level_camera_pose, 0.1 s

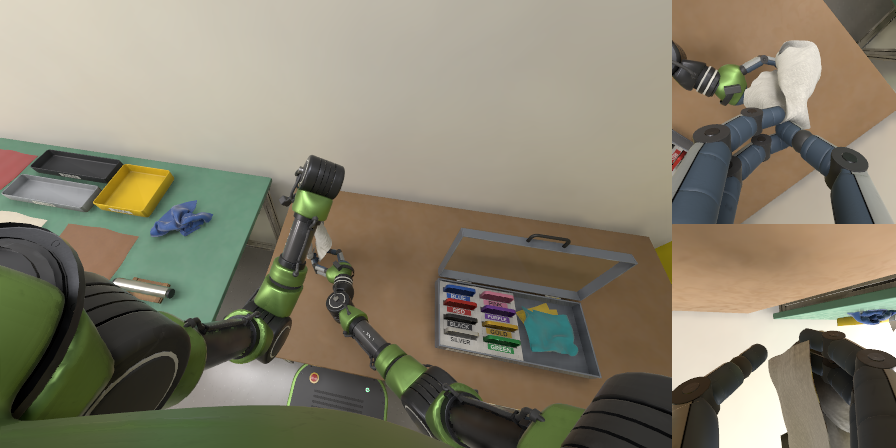R -51 889 425, -55 38 75, -80 1 -60, 28, tips 0 -23 146, 12 22 146, -12 22 147. L -59 637 430, 1 100 0, -45 0 89, 0, tips 0 1 144, 12 -8 146, -12 0 145. Base. Camera 1825, 0 85 53, 100 0 0
R487722356445538575420501440028t500500500i500500500m500500500 L485659358501600500455500589000t500500500i500500500m500500500 B500500500

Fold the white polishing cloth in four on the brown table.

R487722356445538575420501440022t500505500i500495500m500495500 Lt500475483i500522488m500518489
